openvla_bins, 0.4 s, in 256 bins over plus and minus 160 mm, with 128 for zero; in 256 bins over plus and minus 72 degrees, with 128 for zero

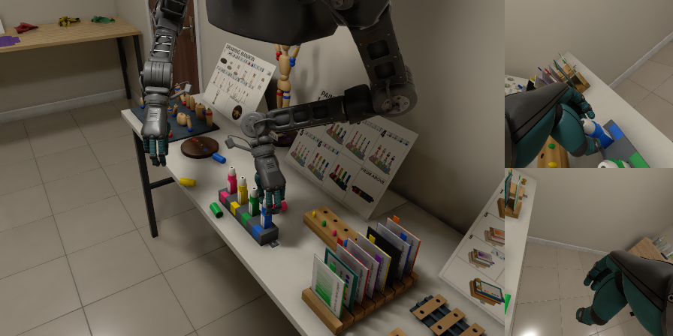R -248 -32 1080, -1 84 55, -5 55 -84, 40, tips 15 19 125, 23 74 125, 6 75 125, -10 40 66. L 39 103 1073, -1 84 55, -41 -50 76, 34, tips 15 -22 124, 24 -71 125, 6 -71 125, -10 -40 66. Base. Camera 1585, 1 -84 -54

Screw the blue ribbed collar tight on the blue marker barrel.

128 128 128 128 128 128 108 128 128 128 128 128 128 128 128 128 128 128 128 128 128 128 128 84 100 90 128 128 128 128 128 128 128 128 128 128 128 128 128 128 128
